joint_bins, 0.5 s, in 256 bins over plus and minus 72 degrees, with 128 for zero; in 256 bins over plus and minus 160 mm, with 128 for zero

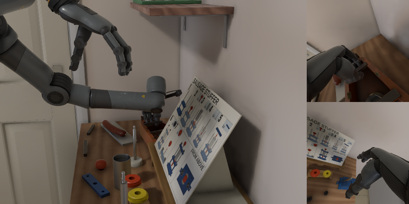R joints 86 49 -61 125 65 -98 90, 505 14 440, 0 0 -100, 100 0 0, 96, tips 17 -13 122, 29 106 123, 6 107 125, -18 107 121. L joints 24 28 10 54 -19 -90 107, 498 629 78, 4 12 -99, 50 -86 -9, 17, tips 17 -30 123, 25 -64 125, 6 -63 125, -14 -60 121. Torso joints 755. Base. Camera 764 -658 588, -20 93 -31, 98 20 -1

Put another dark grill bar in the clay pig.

128 128 128 128 128 128 128 255 128 128 128 128 128 128 128 128 128 128 128 128 123 128 138 146 126 107 128 64 128 128 128 128 129 128 128 127 128 128 126 128 128 128 128 128
